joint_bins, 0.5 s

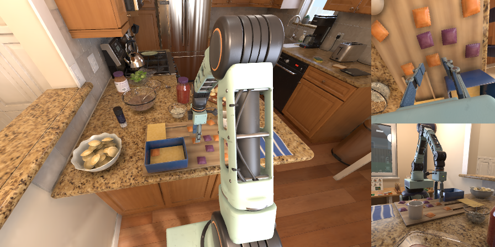R joints 2 29 0 106 1 44 86, 507 -20 977, 0 1 -100, -100 -1 0, 56. Torso joints 411. Base. Camera 1 122 1552, 72 -12 -68, -16 -99 0

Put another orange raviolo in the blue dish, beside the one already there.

128 137 127 130 129 117 128 104 128 128 128 128
